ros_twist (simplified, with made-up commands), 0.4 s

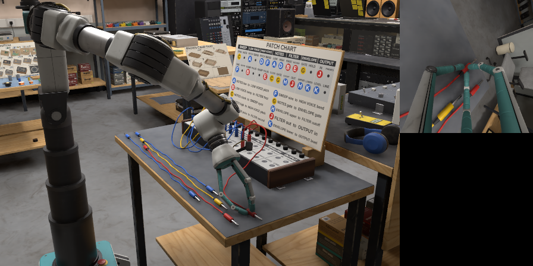R 475 -568 15, 15 -67 -73, -77 -54 34, 12, tips 0 -12 199, 9 5 199, -12 8 199. Base. Camera -19 -1448 607, 34 88 -34, 93 -37 -2

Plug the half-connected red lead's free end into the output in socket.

twist: {linear: {x: 0.000, y: 0.001, z: 0.016}, angular: {x: 0.00, y: 0.00, z: 0.00}}
gripper: {position: 0.000}
thumb: {thumb_x: 0.000, thumb_y: 0.006, thumb_z: -0.003}
index: {index_x: -0.009, index_y: -0.004, index_z: -0.004}
middle: {middle_x: 0.010, middle_y: -0.006, middle_z: -0.003}
cmd_vel: {linear: {x: 0.000, y: 0.000}, angular: {z: 0.000}}
